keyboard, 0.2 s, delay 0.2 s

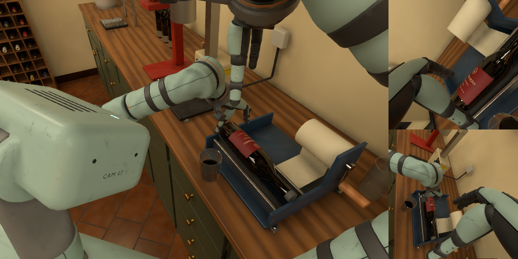R 62 169 297, 0 100 0, 29 0 96, 81, tips 13 -10 103, 18 89 104, 3 90 105. L 105 452 534, -4 100 7, -89 0 -46, 81, tips 13 11 103, 18 -86 105, 4 -90 106. Camera 646, 0 66 75, 100 1 0

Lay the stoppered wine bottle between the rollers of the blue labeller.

-
